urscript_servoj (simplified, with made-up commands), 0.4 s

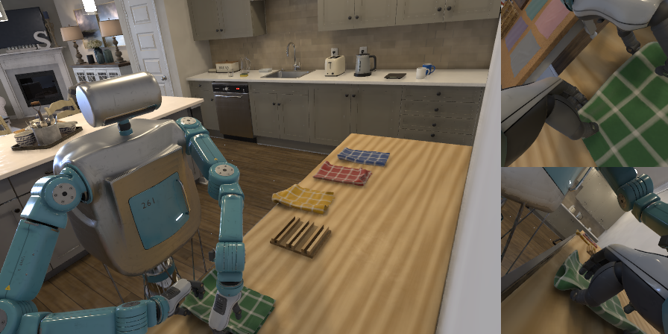R joints 18 50 -39 110 103 -53 -71, 331 -116 891, 0 43 -90, 1 90 43, 34, tips 15 22 124, 21 71 126, 4 71 125. L joints 77 -20 -91 34 85 -68 -38, 479 -115 891, 1 39 -92, 1 92 39, 34, tips 15 -22 124, 21 -71 125, 4 -71 125. Torso joints 356. Base. Camera 913 -517 1616, -56 71 -43, 81 57 -11
right: servoj([0.3178, 0.8658, -0.6804, 1.9285, 1.8024, -0.9241, -1.2420])
right: rq_move(164)
right: set_thumb([0.015, 0.022, 0.124])
right: set_index([0.021, 0.071, 0.126])
right: set_middle([0.004, 0.071, 0.125])
left: servoj([1.3506, -0.3455, -1.5831, 0.5874, 1.4754, -1.1800, -0.6691])
left: rq_move(165)
left: set_thumb([0.015, -0.022, 0.124])
left: set_index([0.021, -0.071, 0.125])
left: set_middle([0.004, -0.071, 0.125])
set_torso([0.356])
set_base([0.000, 0.000, 0.0000])

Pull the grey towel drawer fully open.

right: servoj([0.3192, 0.8697, -0.6774, 1.9316, 1.8058, -0.9263, -1.2392])
right: set_middle([0.004, 0.072, 0.125])
left: servoj([1.3538, -0.3479, -1.5816, 0.5883, 1.4756, -1.1835, -0.6653])
left: set_index([0.021, -0.072, 0.126])
left: set_middle([0.004, -0.072, 0.125])
